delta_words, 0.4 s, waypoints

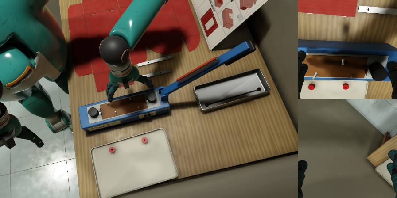R -360 546 50, -23 88 -42, 52 48 71, 126, tips 0 -75 146, 12 74 147, -12 74 147. L -97 711 292, 4 100 -5, 97 -3 25, 126, tips 0 74 146, 12 -74 147, -12 -74 147. Base. Camera 829, -4 94 34, 100 5 0

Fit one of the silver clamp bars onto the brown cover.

L right 19 up 4 away 29 cw 3 close 27t500484499i500519499m500518499 B500500500
